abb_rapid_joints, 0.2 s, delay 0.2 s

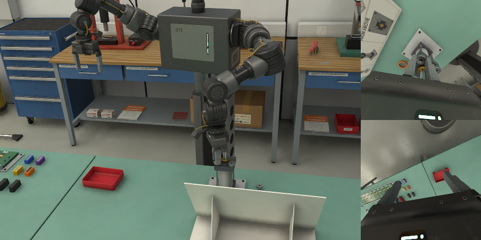R joints 145 43 -132 114 -75 33 151, 453 -358 428, 0 0 -100, 0 100 0, 110. L joints 96 31 -113 84 -70 7 90, 579 284 171, 0 0 -100, -80 -60 0, 23. Torso joints 805. Camera 1760 750 1018, -79 -41 -47, -43 90 -6
T_ROB_R: MoveAbsJ [144.7,43.5,-132.2,114.3,-74.8,33.4,150.8], vmax, fine, tool0;
T_ROB_R: g_MoveTo 110.0;
T_ROB_L: MoveAbsJ [95.5,30.9,-113.1,84.1,-70.3,6.6,90.5], vmax, fine, tool0;
T_ROB_L: g_MoveTo 23.2;
Set_torso [804.6];

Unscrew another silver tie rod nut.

T_ROB_R: MoveAbsJ [145.0,43.4,-132.2,114.0,-75.1,33.8,150.5], vmax, fine, tool0;
T_ROB_L: MoveAbsJ [95.6,30.9,-112.5,83.9,-71.1,6.8,141.4], vmax, fine, tool0;
T_ROB_L: g_MoveTo 0.4;
Set_torso [801.9];
